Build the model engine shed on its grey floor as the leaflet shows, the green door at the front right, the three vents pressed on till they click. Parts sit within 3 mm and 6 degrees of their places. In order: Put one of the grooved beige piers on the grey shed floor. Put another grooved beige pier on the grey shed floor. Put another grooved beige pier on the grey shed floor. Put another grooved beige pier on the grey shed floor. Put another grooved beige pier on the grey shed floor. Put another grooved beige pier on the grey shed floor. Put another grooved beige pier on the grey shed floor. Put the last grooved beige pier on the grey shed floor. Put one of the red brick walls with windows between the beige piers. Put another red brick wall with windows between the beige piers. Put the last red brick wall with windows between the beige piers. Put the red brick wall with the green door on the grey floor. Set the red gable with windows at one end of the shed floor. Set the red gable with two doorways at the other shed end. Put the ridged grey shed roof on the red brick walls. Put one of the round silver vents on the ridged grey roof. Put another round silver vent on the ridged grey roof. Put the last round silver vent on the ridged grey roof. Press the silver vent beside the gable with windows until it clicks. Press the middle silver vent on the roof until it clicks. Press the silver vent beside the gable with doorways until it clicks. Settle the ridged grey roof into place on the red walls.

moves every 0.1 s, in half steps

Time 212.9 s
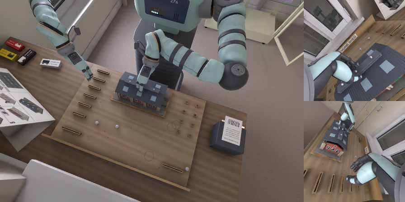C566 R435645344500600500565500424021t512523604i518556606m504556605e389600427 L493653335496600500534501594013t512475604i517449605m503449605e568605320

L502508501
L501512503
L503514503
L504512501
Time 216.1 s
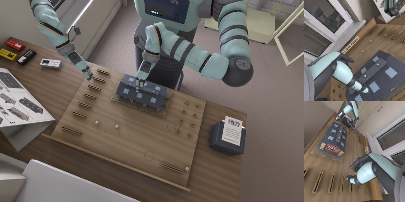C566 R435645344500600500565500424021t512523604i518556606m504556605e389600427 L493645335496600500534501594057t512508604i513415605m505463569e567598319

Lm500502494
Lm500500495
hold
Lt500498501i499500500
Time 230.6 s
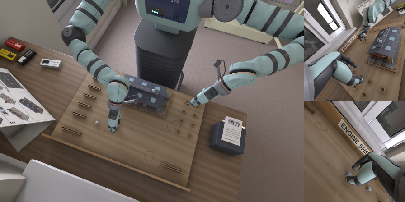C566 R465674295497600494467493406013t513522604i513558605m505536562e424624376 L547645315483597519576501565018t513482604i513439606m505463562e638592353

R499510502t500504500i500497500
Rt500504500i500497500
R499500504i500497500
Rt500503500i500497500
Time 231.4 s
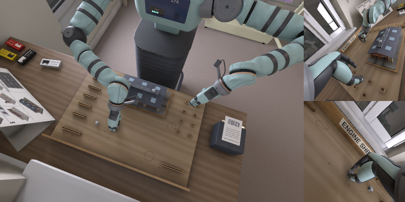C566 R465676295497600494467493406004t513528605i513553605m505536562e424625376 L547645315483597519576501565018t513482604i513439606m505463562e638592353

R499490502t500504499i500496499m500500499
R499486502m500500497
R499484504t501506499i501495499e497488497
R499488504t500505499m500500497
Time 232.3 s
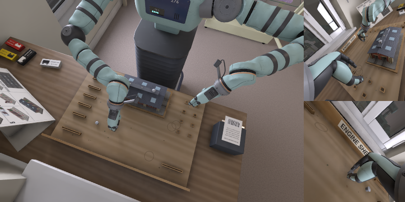C566 R465673295497600494467493406003t513529605i513552605m506537557e423623375 L547645315483597519576501565018t513482604i513439606m505463562e638592353

R502434507
R509414516
R519404530
R534414551e489456494
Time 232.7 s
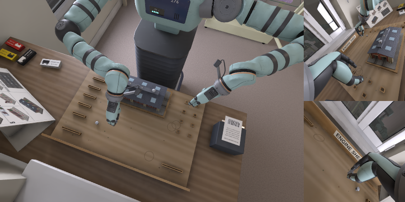C566 R467656298497600493467492406003t513529605i513552605m506537557e420616375 L547645315483597519576501565018t513482604i513439606m505463562e638592353

R547434569e494462493
R555460582501500498500e500478494
R559480588
R560492591 L499496504
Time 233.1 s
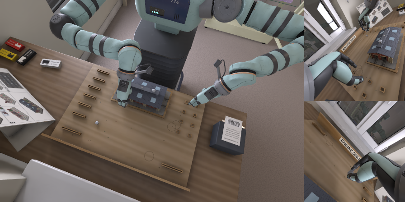C566 R479647315498600492467492406003t513529605i513552605m506537557e420610373 L547645315483597519576501565018t513482604i513439606m505463562e638592353

R560496591
R558498586
R551502575
R532512550
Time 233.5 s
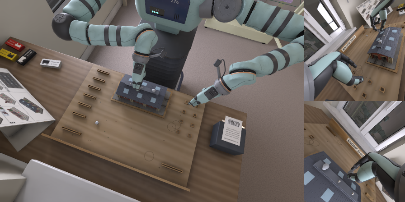C566 R491647332498600492467492406003t513529605i513552605m506537557e426605369 L547645315483597519576501565018t513482604i513439606m505463562e638592353

R516522525
R505520510
R500510504
R499504504
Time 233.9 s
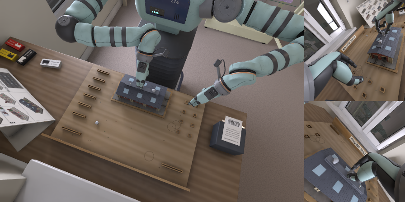C566 R493651335498600493467493406003t513529605i513552605m506537557e428607368 L547645315483597519576501565018t513482604i513439606m505463562e638592353

R499498504498500499500
hold
hold
R499498502
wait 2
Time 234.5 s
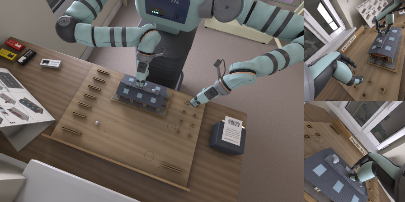C566 R493652335498600492467492406003t513529605i513552605m506537557e427607368 L547645315483597519576501565018t513482604i513439606m505463562e638592353

hold
R499498504502500501500
R497498503506500500500
R497500501
R499502502
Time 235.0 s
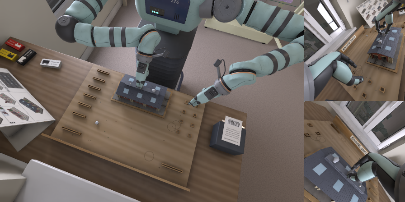C566 R493652335498600495467495406003t513529605i513552605m506537557e427607368 L547645315483597519576501565018t513482604i513439606m505463562e638592353

R499504502
R499504504
R499502504
hold
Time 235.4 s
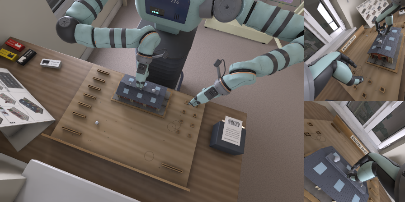C566 R493653336498600495467495406003t513529605i513552605m506537557e427608368 L547645315483597519576501565018t513482604i513439606m505463562e638592353

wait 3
Rt500502499i500498499
R499496502t501500500i500500501
Rt500499500i500501500
Rt500498500i500502500
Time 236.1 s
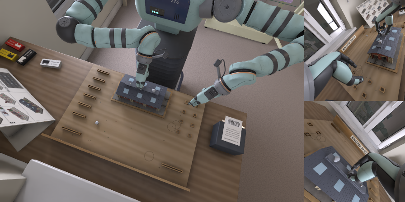C566 R493653335498600495467495406004t513528605i513553606m506536557e427608368 L547645315483597519576501565018t513482604i513439606m505463562e638592353

Rt500497500i500502499
R499492504t500497500i500503500
R499474504t500491500i500508500m500500502
R496458500i500506500m500499503
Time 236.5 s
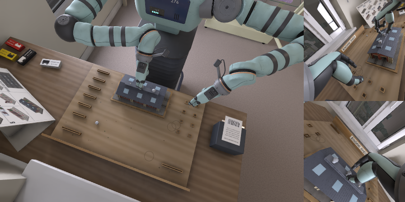C566 R493650335498600495467495406013t513522605i513559606m506536558e427606368 L547645315483597519576501565018t513482604i513439606m505463562e638592353

R477466487m500500504e481492510
R455482471m500500503e466516523
R433494456m500501502e453528536
R416496445497502501500e450528543
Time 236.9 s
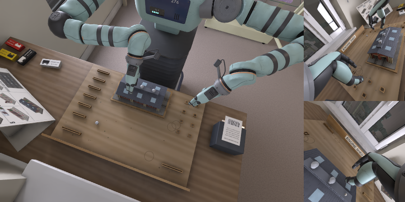C566 R482647327498600495467495406018t513518605i513561605m506536562e420607373 L547645315482597519576501565018t513482604i513439606m505463562e638592353

R411498441m500500501
R413498442
R411498441
R412498439
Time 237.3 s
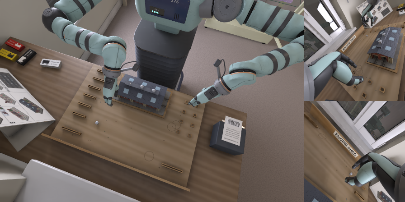C566 R462647314498600495466494406018t513518605i513561605m506536562e411610382 L547645315482597519576501565018t513482604i513439606m505463562e638592353

R412498439
R415506443
R428530452
R443558464497500501500
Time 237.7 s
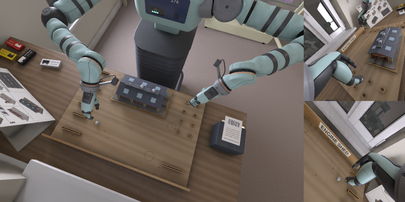C566 R445652301498600495466494406018t513518605i513561605m506536562e408613385 L547645315483597519576501565018t513482604i513439606m505463562e638592353

R467580479
R489590494
R501580503
R503558503
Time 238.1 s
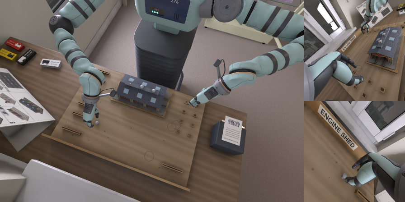C566 R442670299497600494466494406018t513518605i513561605m506536562e410622387 L547645315483597519576501565018t513482604i513439606m505463562e638592353

R501530503498500499500
hold
hold
R501496503
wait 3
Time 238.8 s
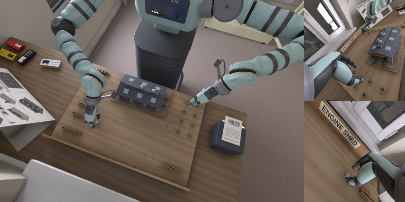C566 R442672299498600494466493406018t513518605i513561605m506536562e410625388 L547645315483597519576501565018t513482604i513439606m505463562e638592353

R499504502t500506500i500495500
R500512500
R500514500
R499510502t500505500i500495500
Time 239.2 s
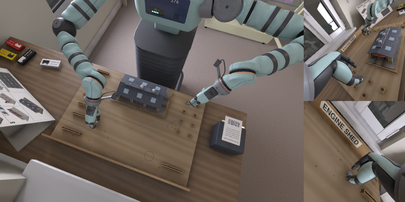C566 R442675299498600494467493406011t513523605i513557605m506536562e411626388 L547645315483597519576501565018t513482604i513439606m505463562e638592353

R499504504t500504500i500495500
Rt500505500i500495500
Rt500505500i500495500
Rt499505500i500495500
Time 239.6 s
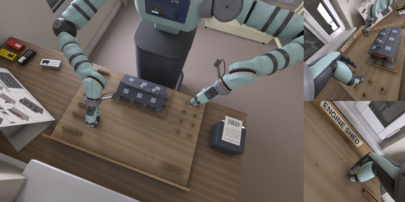C566 R442676299498600494467493406004t513527605i513552606m506536562e411626388 L547645315483597519576501565018t513482604i513439606m505463562e638592353

Rt500503499i500497499
Rt501504498i501496498m500500498
R499494502t501504498i501496498m500500497
R499490502t501507498i501493498
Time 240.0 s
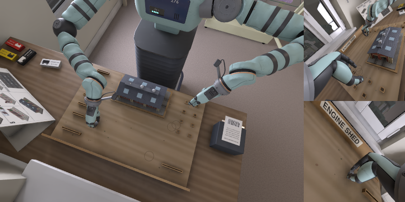C566 R442676299498600494466493406003t513528604i513551605m506536561e411626388 L547645315483597519576501565018t513482604i513439606m505463562e638592353

R499486502t500507499i501493499m500500497
R501484503
R501488503m500500498
hold
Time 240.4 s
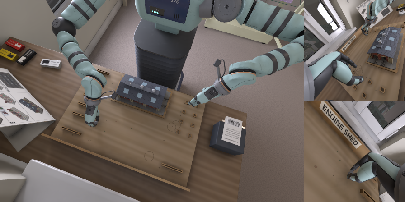C566 R442673299498600493466493406003t513528605i513551606m506536558e411625388 L547645315483597519576501565018t513482604i513439606m505463562e638592353

Rt501507498
hold
hold
R499470504e493482495
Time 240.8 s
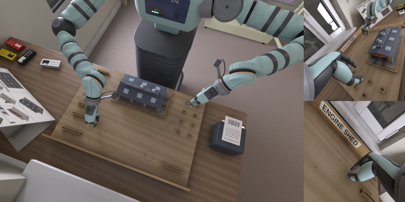C566 R442673299498600494466493406002t513529605i513551606m506536557e411625388 L547645315483597519576501565018t513482604i513439606m505463562e638592353

R500438504e489466494
R508418512e489460496
R519408522499498502500
R535414539
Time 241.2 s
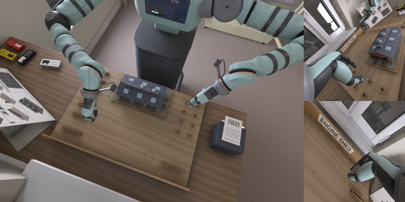C566 R444657302497600493467492406002t513529605i513551606m506536557e408617387 L547645315483597519576501565018t513482604i513439606m505463562e638592353

R548430554500500500500
R557454566
R565476571
R570488575
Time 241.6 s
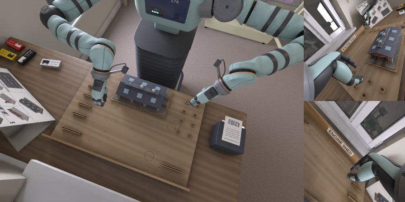C566 R456647315497600492467492406002t513529605i513551606m506536557e407612387 L547645315483597519576501565018t513482604i513439606m505463562e638592353

R571496578502500501500
R571498578
R570498575
R563498571
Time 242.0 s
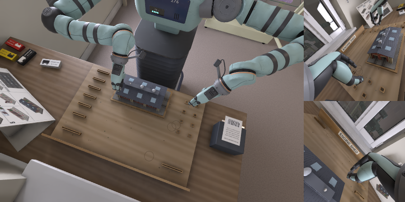C566 R472647331497600492467492406002t513529605i513551606m506536557e411610382 L547645315483597519576501565018t513482604i513439606m505463562e638592353

R552500560
R535512539
R518522520
R505520508
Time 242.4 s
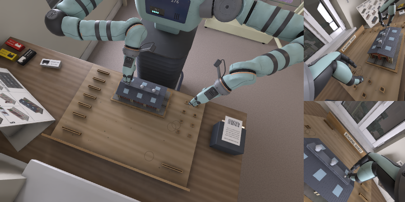C566 R480649340496600493467492406002t513529605i513551606m506536557e415609377 L547645315482597519576501565018t513482604i513439606m505463562e638592353

R500510504
R499502504
hold
R499498502
hold
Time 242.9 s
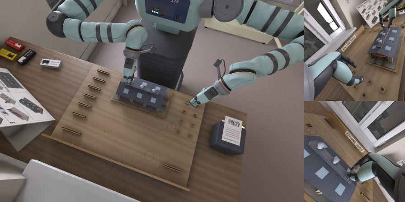C566 R480651340497600493467492406002t513529605i513551606m506536557e415610377 L547645315483597519576501565018t513482604i513439606m505463562e638592353

hold
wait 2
R500498504498500499500
hold
R499500504
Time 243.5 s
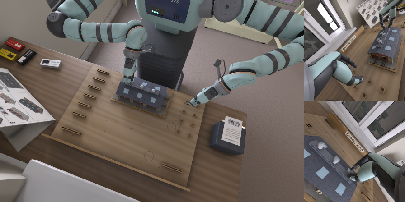C566 R480651340497600492467492406002t513529605i513551606m506536557e415611377 L547645315483597519576501565018t513482604i513439606m505463562e638592353

R499502502
R499504502
R499506504
hold
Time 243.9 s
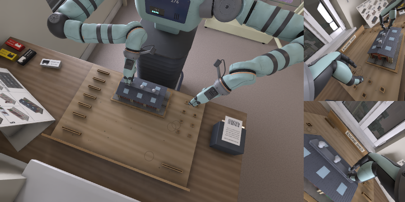C566 R480653340497600492467492406002t513529605i513551606m506536557e415612378 L547645315483597519576501565018t513482604i513439606m505463562e638592353

hold
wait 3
R499496502t501503499i500496499
Rt500501500i500499500
Rt500499500i500501500
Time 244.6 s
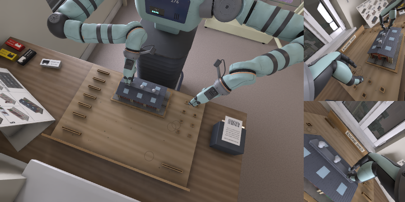C566 R480653340497600492467492406003t513528605i513551606m506536557e415612378 L547645315483597519576501565018t513482604i513439606m505463562e638592353

Rt500499500i500502500
Rt500498500i500502500
R501492503t500497500i500503500
R499474502503500497500t500492499i500507499m500500502
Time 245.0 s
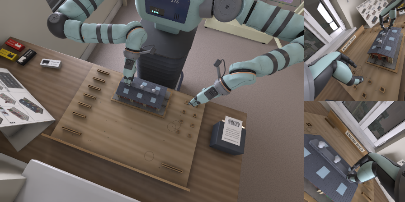C566 R480652340497600492467492406006t513526605i513554606m506536557e416612377 L547645315483597519576501565018t513482604i513439606m505463562e638592353

R499460502508500496500t500492499i500508499m500499503
R496464500510500497500
R492478499510502497500i500503500m500500503
R492488499506502496500
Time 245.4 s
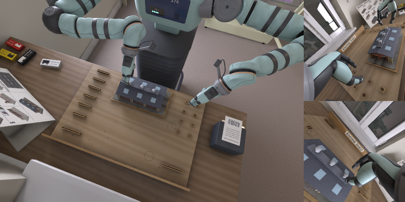C566 R480646340499600499466499406017t513518604i513561605m506536560e414606377 L547645315482597519576501565018t513482604i513439606m505463562e638592353

hold
hold
hold
hold
Rt513506501i500509500m499501505
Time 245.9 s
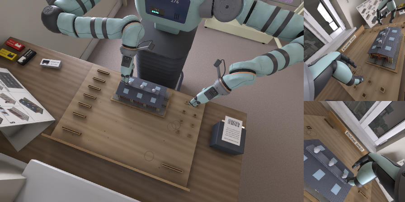C566 R479646339501600500466500406018t513518604i513561605m506536562e414606378 L547645315482597519576501565018t513482604i513439606m505463562e638592353

Rt533521494i501525498m498510528
Rt543538481i505544488m497546543
Rt532551468i507548477m498583524
Rt504553461i507530483m500583496
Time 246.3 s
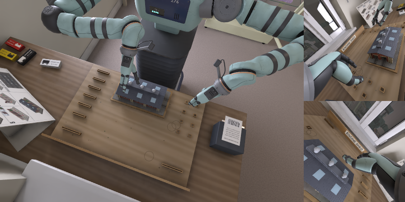C566 R479646339501600500466500406030t561560582i518609592m502595606e414606378 L547645315483597519576501565018t513482604i513439606m505463562e638592353

Rt488537473i505514489
Rt490516489i503505495m501512492
Rt495501501i499495505m500495504
Rt498488508i493468520m499464517
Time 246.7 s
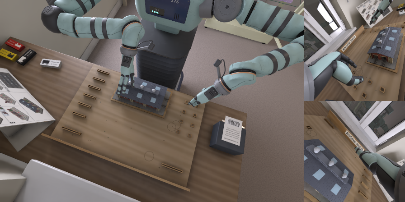C566 R479646339501600500466500406020t549584566i521614588m503620594e414606378 L547645315483597519576501565018t513482604i513439606m505463562e638592353

Rt491477510i492441522m500427501
Rt481467506i495433512m502422471
Rt473464496m502448461
Rt480473494i502474496
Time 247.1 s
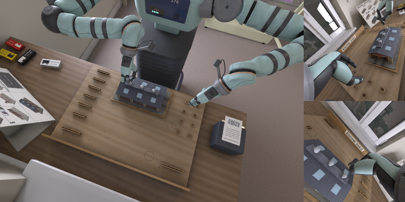C566 R479646339501600500466500406000t527549572i514546606m505538571e414606378 L547645315483597519576501565018t513482604i513439606m505463562e638592353

Rt488485496i501492498
Rt495494498m500499495
R499500502t498497499i500499500m501500496
R499512504t498497498i500499500m501500496
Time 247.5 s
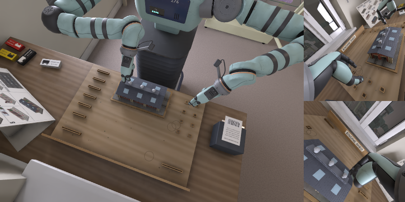C566 R479646339500600500466500406000t519539569i514541605m505536564e414606378 L547645315483597519576501565018t513482604i513439606m505463562e638592353

R499524504499498502500t498498499
R499518504m500500499
R499508502500500500500
R501510503
